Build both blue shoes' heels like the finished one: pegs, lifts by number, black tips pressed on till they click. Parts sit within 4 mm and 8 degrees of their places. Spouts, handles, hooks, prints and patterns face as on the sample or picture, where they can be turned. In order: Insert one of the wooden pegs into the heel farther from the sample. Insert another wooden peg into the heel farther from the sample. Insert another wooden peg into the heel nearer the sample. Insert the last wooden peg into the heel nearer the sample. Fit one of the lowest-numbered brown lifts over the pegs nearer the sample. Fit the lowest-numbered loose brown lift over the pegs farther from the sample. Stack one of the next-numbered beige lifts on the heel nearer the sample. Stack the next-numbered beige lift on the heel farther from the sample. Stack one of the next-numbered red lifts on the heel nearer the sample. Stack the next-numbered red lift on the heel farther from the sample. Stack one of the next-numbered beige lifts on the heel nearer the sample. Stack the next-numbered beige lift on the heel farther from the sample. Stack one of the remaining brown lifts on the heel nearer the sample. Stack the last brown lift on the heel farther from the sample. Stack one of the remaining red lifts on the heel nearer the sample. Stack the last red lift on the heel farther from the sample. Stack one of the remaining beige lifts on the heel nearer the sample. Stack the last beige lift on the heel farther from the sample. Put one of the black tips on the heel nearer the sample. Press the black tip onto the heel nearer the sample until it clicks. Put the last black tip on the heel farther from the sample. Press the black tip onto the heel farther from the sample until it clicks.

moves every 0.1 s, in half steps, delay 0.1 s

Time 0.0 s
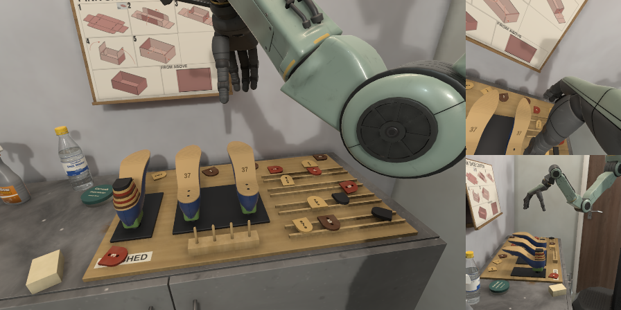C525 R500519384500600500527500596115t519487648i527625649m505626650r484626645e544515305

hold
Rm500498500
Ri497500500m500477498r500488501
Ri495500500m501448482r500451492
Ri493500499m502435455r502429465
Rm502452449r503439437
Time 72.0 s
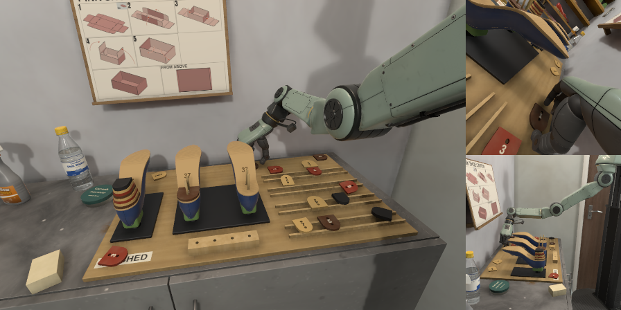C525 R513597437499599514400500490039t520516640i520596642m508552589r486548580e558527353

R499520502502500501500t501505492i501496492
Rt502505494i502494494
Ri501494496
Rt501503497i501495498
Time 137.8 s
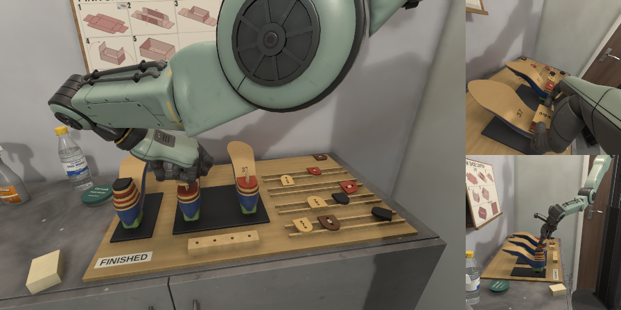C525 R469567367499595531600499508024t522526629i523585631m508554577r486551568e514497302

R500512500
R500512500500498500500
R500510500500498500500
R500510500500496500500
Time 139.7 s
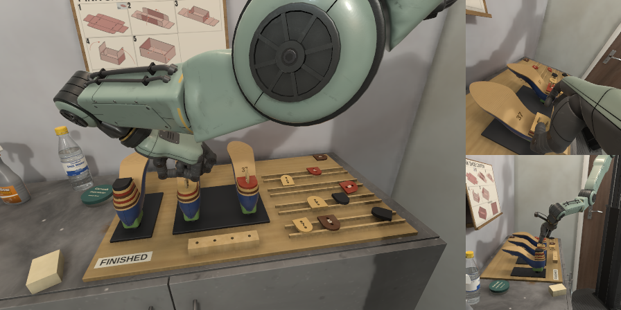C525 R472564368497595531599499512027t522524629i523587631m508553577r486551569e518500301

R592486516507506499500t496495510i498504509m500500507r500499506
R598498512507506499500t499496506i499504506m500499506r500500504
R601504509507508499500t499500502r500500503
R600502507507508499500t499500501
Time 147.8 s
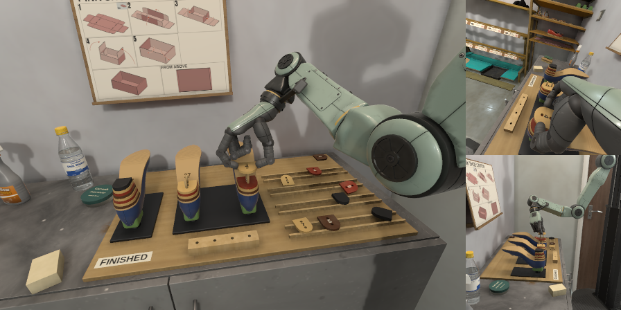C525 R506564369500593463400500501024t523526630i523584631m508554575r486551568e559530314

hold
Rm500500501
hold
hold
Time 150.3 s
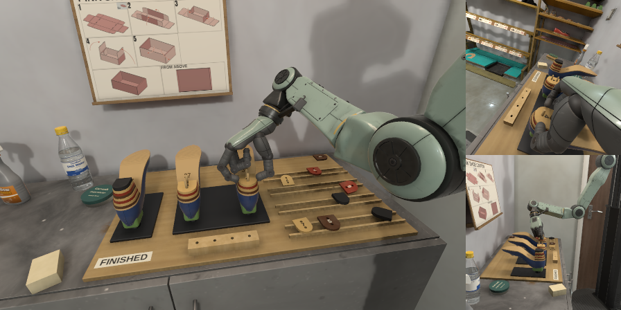C525 R506573368501594466400499494024t522526630i522585630m508554576r486551568e559530313

R502476501
R509462509501504498500t500498500i500502500
R520454518501510498500t500497500i500504500m500499504r500499504
R541464536501522498500t497494505i498507504m500499508r500499506
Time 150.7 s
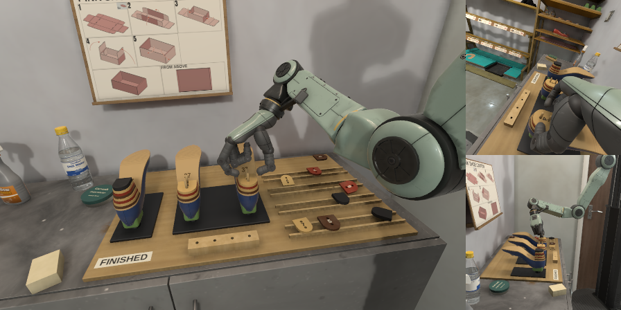C525 R507568369502594466400500495026t522525630i522585631m508554576r486551568e559530313

R561482554500532496500t498494506i498507506m500498509r500499506
R578502569500540496500t496496505m500500507r500499507
R588518578503544495500m500500505r500499506
R589524579502546492500m500501504r500499505
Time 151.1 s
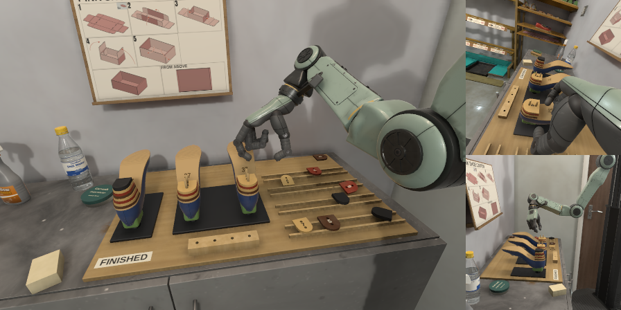C525 R519563380496594467402502518035t520518635i521593636m508552586r486550575e565529316

R589526579502548492500
R589526579502548492500t502500500
R589526579501546494500
R589526580501546494500t502500500
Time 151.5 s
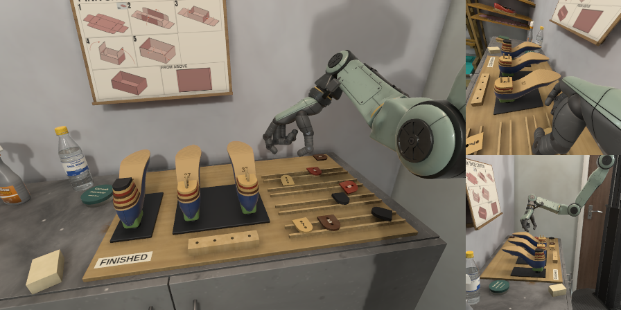C525 R539569398489594469415507552036t518518636i520594637m508553589r486549579e572528319

R590526581502548492500
R589526580500548491500
R589526579499548493500
R589526579499548493500
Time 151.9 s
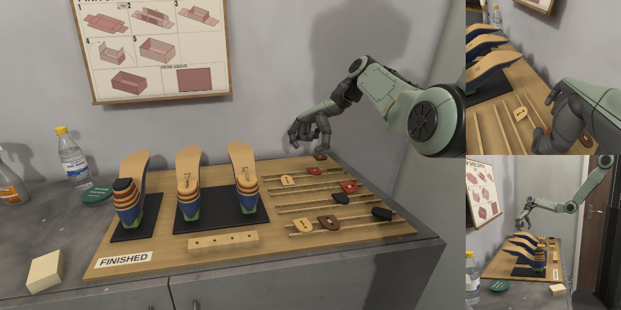C525 R559574416483595473439511578036t520518636i520594637m508553590r486549579e579523326

R588528578499546493500
R576534570499542493500
R564542558499538493500
R545548541501530494500
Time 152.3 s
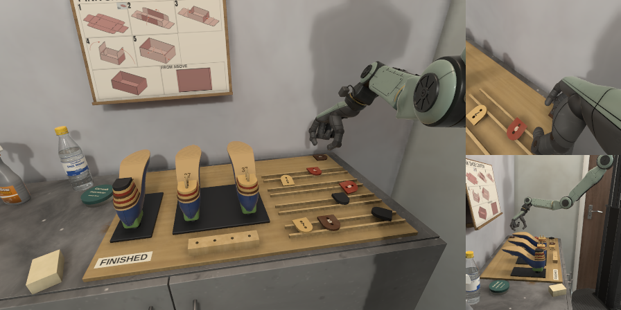C525 R577580433477595477469516594036t520518636i520594637m508553590r486549579e585515335

R526548525502520496500
R510540511502512496500
R503526503
R498516499501500498500
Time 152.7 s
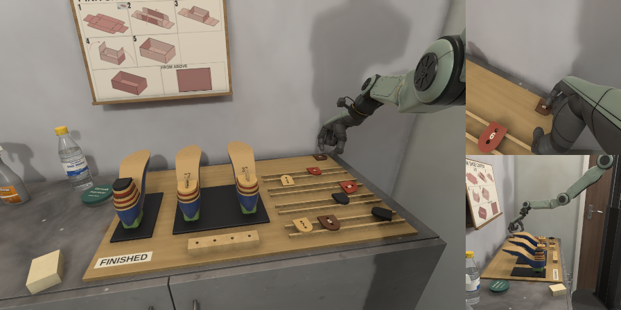C525 R584590440476595480486517598036t520518636i520594637m508553590r486549579e588510341

hold
hold
hold
R500500500
hold
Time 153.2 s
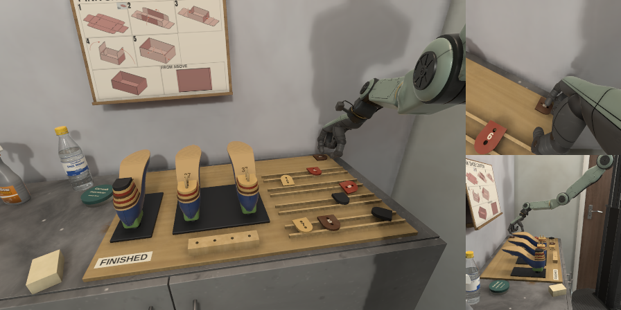C525 R584592440476595480486517598036t520518636i520594637m508553590r486549579e588510341

hold
R497512501
R497526503
R497524503
R497514501
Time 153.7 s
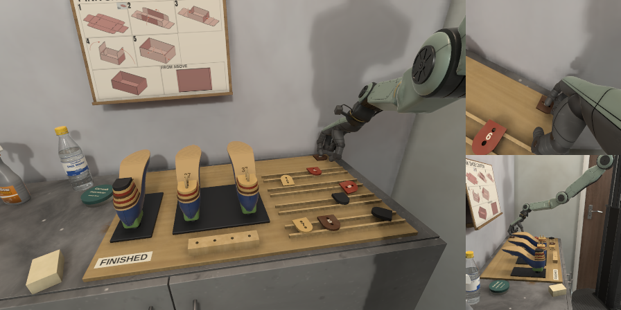C525 R584595440476595480486517598036t520518636i520594637m508553590r486549579e588508343

R496506494
R491506485
R486506483i499502501
R486506483
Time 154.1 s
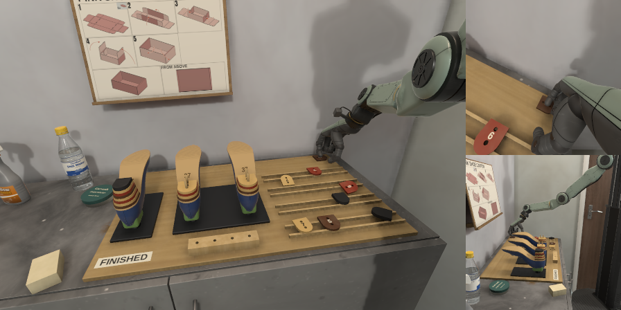C525 R583596439476595481486516598035t520518636i521593636m508553590r486549579e587509342

R487506481
R487506481
R487506481
R489506482i499502502
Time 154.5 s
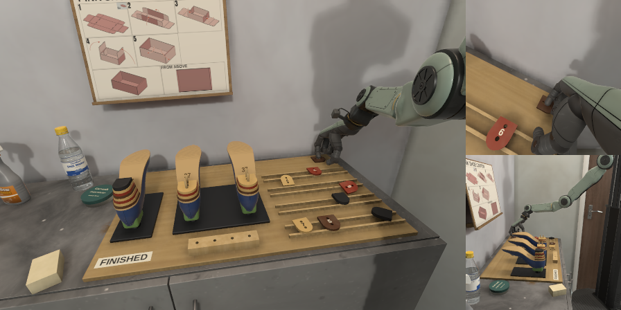C525 R580596436476595481486516598036t520518636i520594636m508553590r486549579e585514337

R492504488i500501502
R496500494497498501500
R499494497
R500488500500500500500i500501500
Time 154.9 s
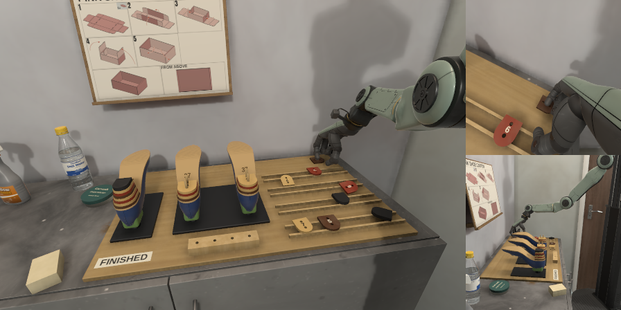C525 R579596434476595481486516598036t520518636i520594638m508553590r486549579e584517334

R498482508504502500500i500500499
R495482515510502502500i500499499
R495488526514504502500
R494500532517506501500
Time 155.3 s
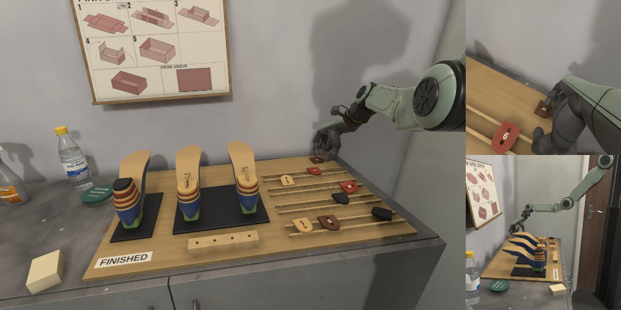C525 R578592437475596486487511599036t520518636i520594637m508553590r486549579e584518333

R494504532515504500500
R495506526513502501500
R496502514508502502500
hold
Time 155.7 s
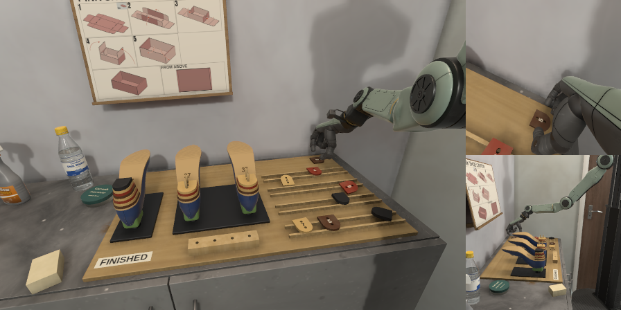C525 R577593443474597496489501599036t520518636i520594637m508553590r486549579e584517334

R500500500
hold
hold
hold
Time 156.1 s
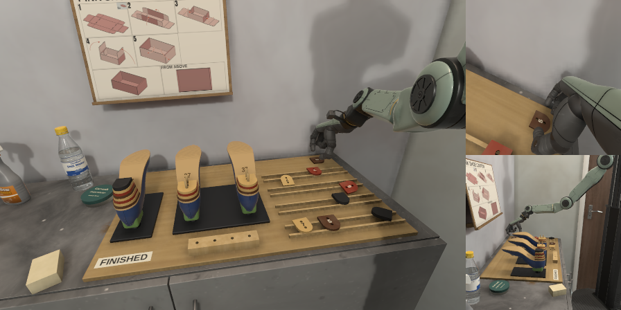C525 R577593444474597497490500599036t520518636i520594637m508553590r486549579e583517334

R498524499500502500500t501502497i501498497
R496542500500504500500t502505493i502495493
R497536503
R501518503t501504496i501496496
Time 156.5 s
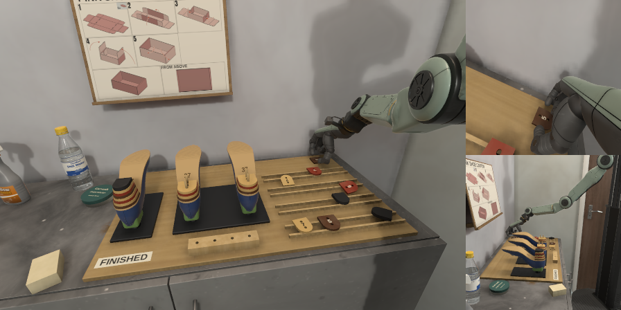C525 R576599444474597498492500600030t522522631i522590632m508553590r486549579e583516336

R500506500t500503499i500496499
Ri500495500
Rt500502500i500495500
Rt500502500i500495500
